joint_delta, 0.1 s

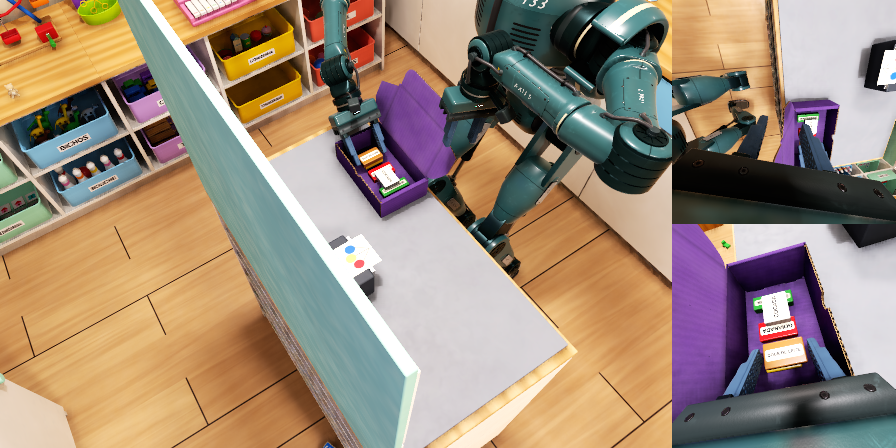R joints 61 47 -82 106 -87 47 -41, 420 -57 844, 2 67 -74, 100 -3 0, 63. L joints 107 44 -93 136 96 -87 -15, 318 126 1009, 15 -1 -99, 95 -29 14, 45. Torso joints 381. Base. Camera 869 644 1859, -23 -48 -85, -85 52 -6

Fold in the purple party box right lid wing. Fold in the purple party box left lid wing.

R513504507511505512512500 B500500500
